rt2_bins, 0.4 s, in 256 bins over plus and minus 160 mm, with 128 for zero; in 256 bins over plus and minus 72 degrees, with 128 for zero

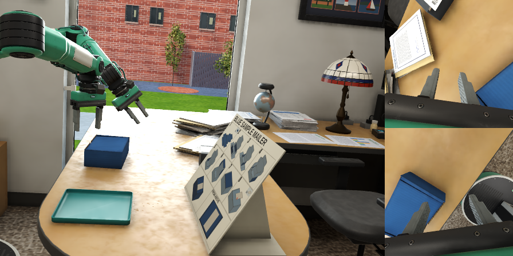R 539 -141 161, -1 0 -100, -80 -60 1, 73. L 733 68 157, 63 -1 -78, -73 -36 -59, 35. Base. Camera 628 -1559 502, 19 96 -22, 98 -17 9

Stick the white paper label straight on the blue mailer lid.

0 128 128 128 128 128 128 87 186 85 128 142 93 97 173 128 128 128
